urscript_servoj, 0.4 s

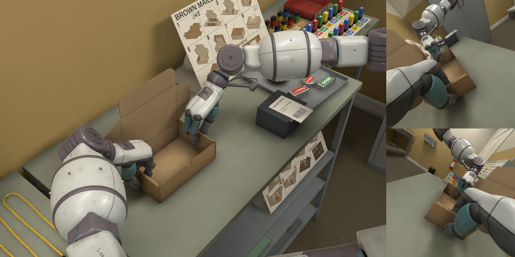R joints 86 40 -74 83 115 -53 -66, 750 -57 42, 3 27 -96, 3 96 27, 1, tips 23 41 153, 25 65 152, 9 59 78. L joints 91 43 -78 77 115 -63 -72, 762 156 38, 0 -11 -99, 5 99 -11, 0, tips 22 -42 153, 26 -66 152, 9 -57 77. Torso joints 467. Base. Camera 141 670 952, 48 -56 -68, -76 -65 0
servoj([1.5079, 0.6908, -1.2957, 1.4405, 2.0100, -0.9220, -1.1459]) # right
rq_move(253) # right
set_thumb([0.023, 0.041, 0.153]) # right
set_index([0.025, 0.065, 0.152]) # right
set_middle([0.009, 0.059, 0.078]) # right
servoj([1.5877, 0.7418, -1.3549, 1.3476, 2.0094, -1.1073, -1.2518]) # left
rq_move(255) # left
set_thumb([0.022, -0.042, 0.153]) # left
set_index([0.026, -0.066, 0.152]) # left
set_middle([0.009, -0.057, 0.077]) # left
set_torso([0.467])
set_base([0.000, 0.000, 0.0000])

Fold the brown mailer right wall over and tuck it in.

servoj([1.5942, 0.6730, -1.3734, 1.4602, 1.9106, -0.9665, -0.9980]) # right
rq_move(254) # right
set_thumb([0.024, 0.064, 0.145]) # right
set_index([0.028, 0.053, 0.147]) # right
set_middle([0.009, 0.056, 0.078]) # right
servoj([1.5842, 0.7400, -1.3529, 1.3451, 2.0149, -1.1074, -1.2569]) # left
set_thumb([0.024, -0.064, 0.146]) # left
set_index([0.028, -0.051, 0.146]) # left
set_middle([0.009, -0.055, 0.079]) # left
set_torso([0.466])
set_base([0.000, 0.000, 0.0008])
